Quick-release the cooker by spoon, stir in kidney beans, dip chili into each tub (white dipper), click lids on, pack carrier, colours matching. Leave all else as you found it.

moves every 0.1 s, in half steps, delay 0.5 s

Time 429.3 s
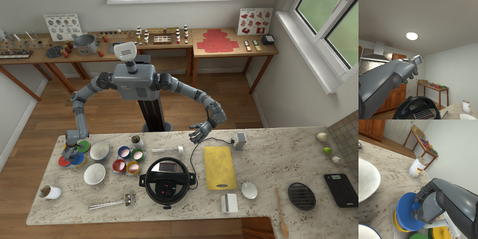C559 R308791348500600500433500426018t516527624i525561625m506561625r487555621e302752455 L515709352413540472507567574000t567405580i527419605m506415611r484421606e540751456

R600488516500476500500
R600486516500476500500
R599486518500478500500
R599486518500478500500e517512466
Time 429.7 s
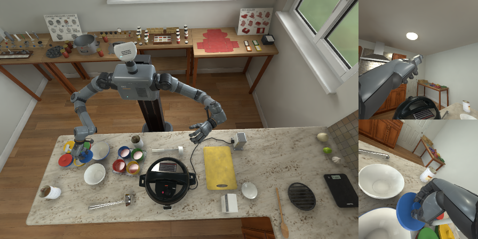C559 R329787351499600500446499416017t517527624i525561625m506561625r487555621e302752453 L515709352413540472507567574000t567405580i527419605m506415611r484421606e540751456

R601486517502476499500e519510461
R594488516501478497500t502515496i499491497m500494497
R559492510499486498500t502517495i499490496
Rt502515496i499491497
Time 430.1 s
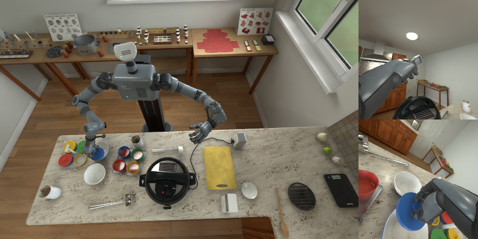C559 R350784355500600500461500408018t517527624i525561625m506561625r487555621e305755449 L515709352413541472507567574000t567405580i527419605m506415611r484421606e540751456

Rt502513497i499492498m500495498
hold
hold
R500500500
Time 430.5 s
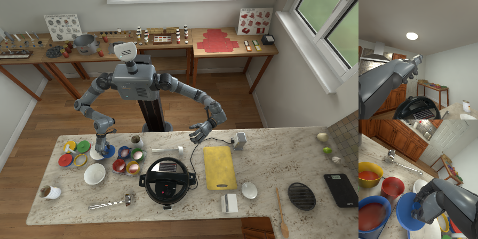C559 R370782358500600500476500403017t517527624i525561625m506561625r487555621e309758441 L515709352413541472507567574000t567405580i527419605m506415611r484421606e541751456

R525504510497500499500
R566514526492500497500
R586522536485500495500
R584526535483500494500
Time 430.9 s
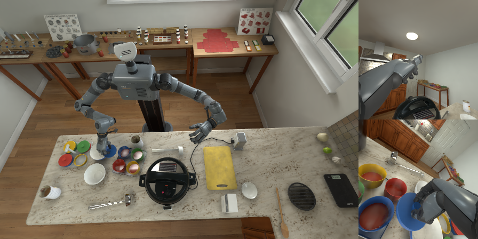C559 R371782359500600500477500403018t517527624i525561625m506561625r487555621e310758440 L515709352413541472507567574000t567405580i527419605m506415611r484421606e540751456

R559534527486500492500t501513497
R526542513491500493500e501512521
R504536505494500496500
R496518501
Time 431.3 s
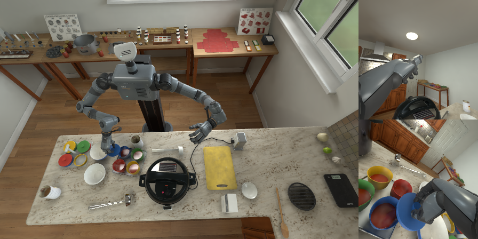C559 R380784362502600496477496403018t517527624i525561625m506561625r487555621e313761440 L515709352413541472507567574000t567405580i527419605m506415611r484421606e540751456

hold
R500500500
hold
R500502500
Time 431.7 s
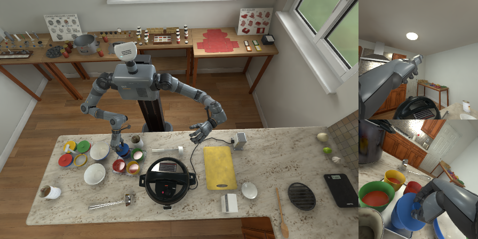C559 R390791366506599486476488404018t517527624i525561625m506561625r487555621e317767442 L515709352413540472507567574000t567405580i527419605m506415611r484421606e540751456

R500506500
R501508497
R504504494
R507500491
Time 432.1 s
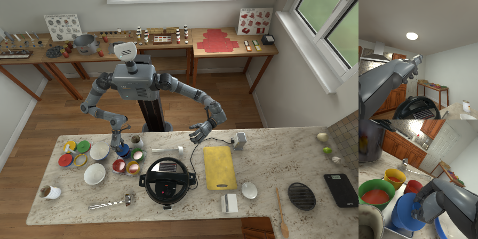C559 R390793366507599486476488404018t517527624i525561625m506561625r487555621e316767443 L515709352413540472507567574000t567405580i527419605m506415611r484421606e540751456

R507498491
R505500492
R505502492503500503500
R504506494512500508500
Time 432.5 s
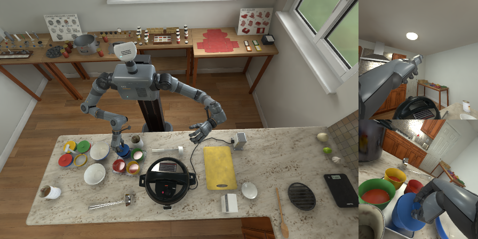C559 R390794366507599486476488404018t517527624i525561625m506561625r487555621e317767443 L515709352413541472507567574000t567405580i527419605m506415611r484421606e540751456

R504510494517500511500
R504510494517500511500
R501510497511500507500
R498508501504500500500
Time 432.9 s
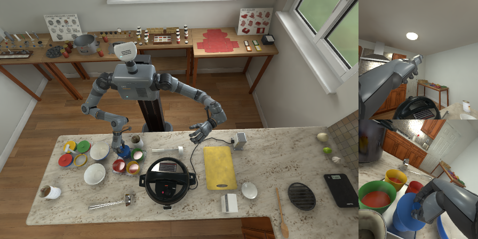C559 R391794364506599486476488404018t517527624i525561625m506561625r487555621e318768441 L515709352413540472507567574000t567405580i527419605m506415611r484421606e540751456

R497508503504500499500
R497510503504500499500t502515496i499491497
R497512503t502517495i499489496m500494497
R499514503t503518495i499488496
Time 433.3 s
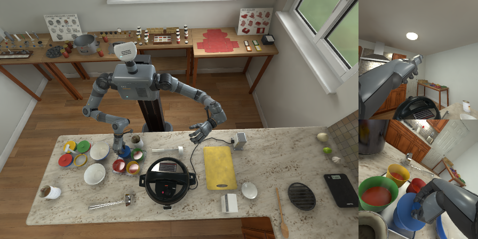C559 R392796363499600497477497403018t517527624i525561625m506561625r487555621e322768436 L515709352413540472507567574000t567405580i527419605m506415611r484421606e540751456

R498516501m500493498
R498518501t503518495m500493498
R498520501
R498522501
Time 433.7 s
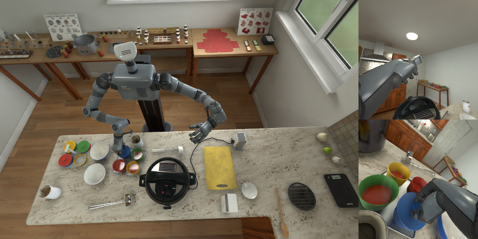C559 R392797363500600499477499403017t517527623i525561625m506561624r487555621e323768435 L515709352413540472507567574000t567405580i527419605m506415611r484421606e540751456

R498524501
R498526501t502519495i499489496m500494498
R498528501
R496528501
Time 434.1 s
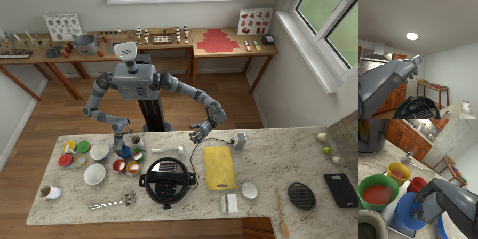C559 R392797363500600499477499403016t517528623i525561625m506561624r487555621e323768435 L515709353413540472507567574000t567405580i527419605m506415611r484421606e540751456

hold
hold
hold
hold
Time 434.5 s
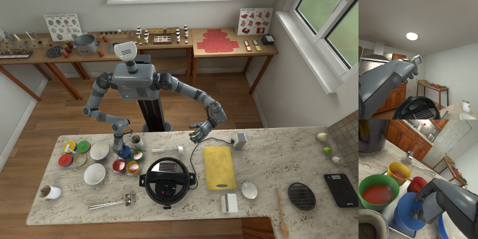C559 R392797363500600499477499403016t516528623i525561625m506561625r487555621e323768436 L515709353413540472507567574000t567405580i527419605m506415611r484421606e540751456

R499502496500500500500
hold
hold
hold
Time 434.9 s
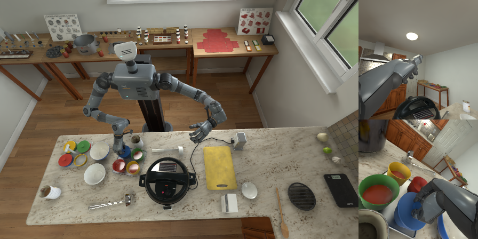C559 R392797363501600499477499403016t516528623i525561625m506561625r487555621e323768436 L515709353413540472507567574000t567405580i527419605m506415611r484421606e540751456

hold
R500500500
hold
hold
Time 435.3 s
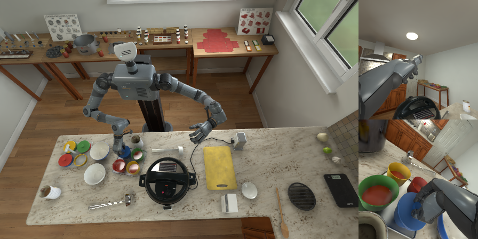C559 R392797363501600499477500403016t516528623i525561625m506561625r487555621e323769436 L515709352413540472507567574000t567405580i527419605m506415611r484421606e540752456

hold
Rt502512497i499493498m500496499
Rt500503500i500498500m500499500
Rt500499500i500501500m500501500r500501500
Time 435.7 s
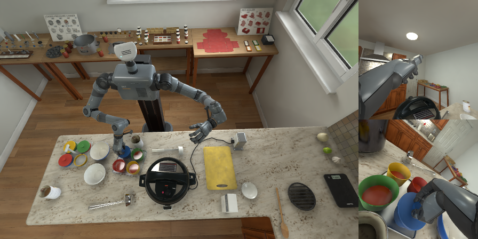C559 R392797363501600499477499403016t516528623i525561625m506561625r487555621e323769436 L515709352413540472507567574000t567405580i527419605m506415611r484421606e540751456

Rt500499500i500501500m500501500r500502500
Rt500498499i500502499m500502499r500503500
Rt500498500i500502500m500502500r500503500
Rt500493500i501509500m500509500r499509500
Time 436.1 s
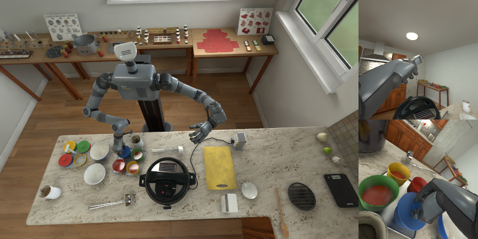C559 R392797363501600499477499403017t516528623i525561625m506562625r487555621e323769436 L515709352413540472507567574000t567405580i527419605m506415611r484421606e540751456

Rt501487500i501513500m500513500r499515500
Rt501486500
Rr499511500
Rt501500500
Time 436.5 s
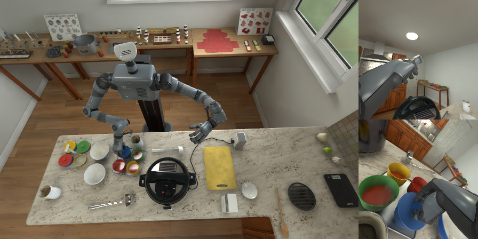C559 R392797363501600499477499403022t516525623i525564625m506564625r486558621e323769436 L515709352413540472507567574000t567405580i527419605m506415611r484421606e540751456

Rt500505500
R498494501
R496478501503498501500
R485466499504496499500
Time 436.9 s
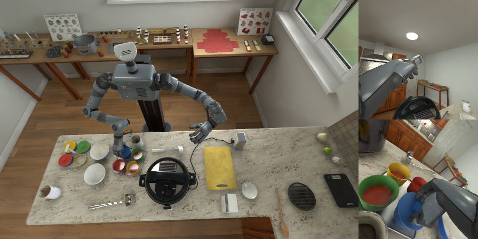C559 R392797363501600499477499403047t517513623i526576625m506576625r485572621e323769436 L515709352413540472507567574000t567405580i527419605m506415611r484421606e540751456

R460464491504490494500
R434470484505482490500
R410482476505474485500
R395490471506470481500
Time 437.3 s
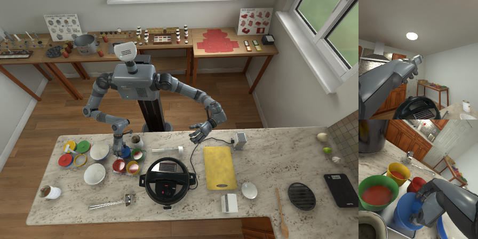C559 R392796363500600499477499403045t517516623i526577625m506577625r485577621e323768436 L515709352413540472507567574000t567405580i527419605m506415611r484421606e540751456

R389494467506470483500
R391494466505470485500
R397494464503470490500
R399494464500470496500
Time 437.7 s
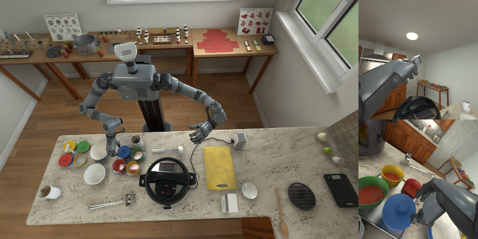C559 R382789361506600503487504401044t517516623i526577625m506577625r485577621e316764439 L516709352413540472507567574000t567405580i527419605m506415611r484421606e540751456

R402494460497470499500
R403494458497470503500
R405496457497470508500
R405498459493470511500
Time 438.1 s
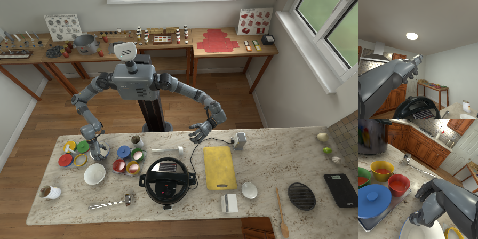C559 R359788354516598510511508401044t517516623i526577625m506577625r485577621e304754450 L515709352413540472507567574000t567405580i527419605m506415611r484421606e540751456

R406500467492470512500
R406502478492468512500
R407506490493466509500
R407512503494466507500
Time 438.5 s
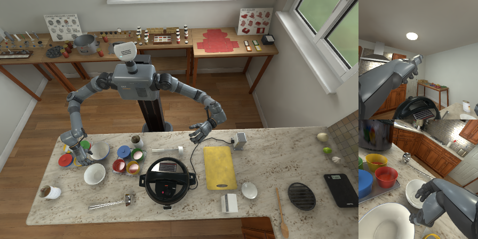C559 R338786345514598512533507406044t517516623i526577625m506577625r485577621e300746449 L515709352413540472507567574000t567405580i527419605m506415611r484421606e540751456

R406516516493466505500
R406518527493464505500
R407520537494462502500
R407522544496462501500
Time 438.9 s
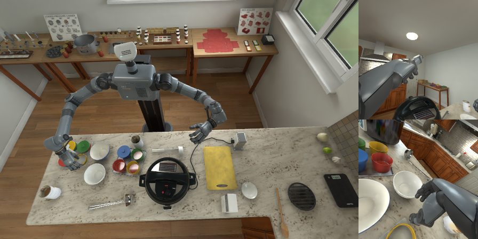C559 R318786338505600508553505416044t517516623i526577625m506577625r485577621e301743443 L515709352413540472507567574000t567405580i527419605m506415611r484421606e540751456

R407524544496464501500
R421522539496468501500
R455512523498480501500
hold
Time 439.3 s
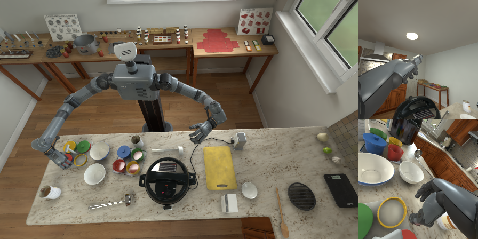C559 R297789342501600504573502432044t517516623i526577625m506577625r485577621e302741439 L515709352413540472507567574000t567405580i527419605m506415611r484421606e540751456

hold
hold
hold
R492530497
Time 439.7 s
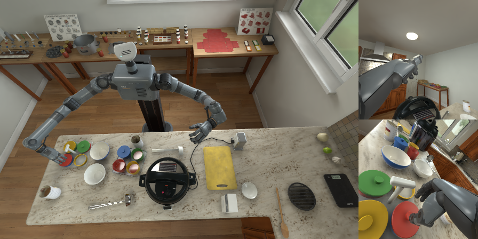C559 R279793350501600500588499452044t517516623i526577625m506577625r485577621e304739432 L515709352413541472507567574000t567405580i527419605m506415611r484421606e540751456

R485558495t500501500i500499500m500499500r500499500
R492562495
R499546496
R503524501
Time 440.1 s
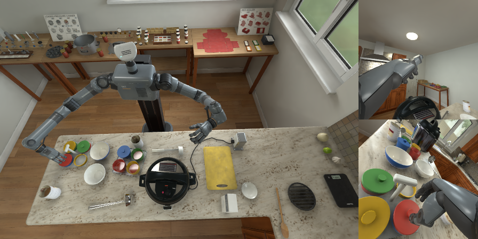C559 R279793351500600500588500453044t517516623i526577625m506577625r485577621e305738430 L515709352413540472507567574000t567405580i527419605m506415611r484421606e540751456

R501506502
Rt500505500i500495500m500495500r500495500
hold
Ri499495500m500495500r500495500
